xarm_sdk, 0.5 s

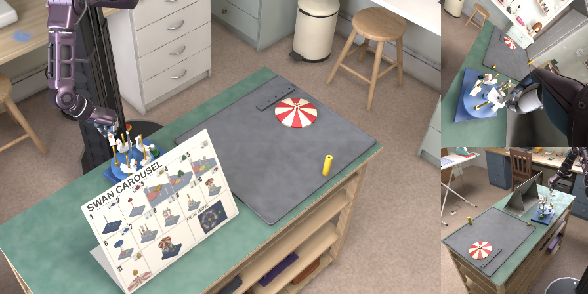R 157 -582 1029, 8 -4 -100, 91 41 5, 4, tips 13 27 105, 13 51 106, 6 37 56, -8 35 50, -18 34 45. Base. Camera 617 -1658 2197, -8 67 -74, 99 12 0
arm.set_servo_cartesian([156.8, -581.6, 1028.6, 177.0, 4.0, 113.8])
arm.set_gripper_position(45)
arm.move_thumb(13.0, 26.9, 105.0)
arm.move_index(12.8, 51.0, 106.1)
arm.move_middle(5.5, 36.5, 56.2)
arm.move_ring(-8.3, 34.7, 50.0)
arm.move_little(-18.1, 34.0, 44.8)
base.move(0.0, 0.0, 0.0)

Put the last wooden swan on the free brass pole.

arm.set_servo_cartesian([156.9, -580.4, 1012.3, 177.1, 4.1, 113.8])
arm.set_gripper_position(0)
arm.move_thumb(14.2, 35.5, 102.8)
arm.move_index(13.8, 41.7, 103.4)
arm.move_middle(5.5, 36.6, 56.2)
arm.move_ring(-8.5, 33.9, 50.7)
arm.move_little(-17.9, 34.0, 44.6)
